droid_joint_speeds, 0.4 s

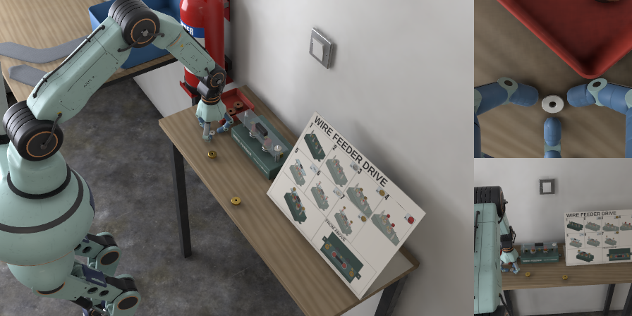R joints -7 43 96 -2 33 83, 503 67 0, 0 0 -100, 28 -96 0, 32, tips 0 -24 132, 20 12 132, -21 12 132. Torso joints 269. Base. Camera -75 -1178 1361, 32 60 -73, 88 -47 1

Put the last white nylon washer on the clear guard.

[0.00, 0.00, 0.00, 0.00, 0.00, 0.00, 0.84, 0.000, 0.014, 0.000, -0.010, -0.005, 0.000, 0.010, -0.005, 0.000, 0.000, 0.000, 0.000, 0.000]
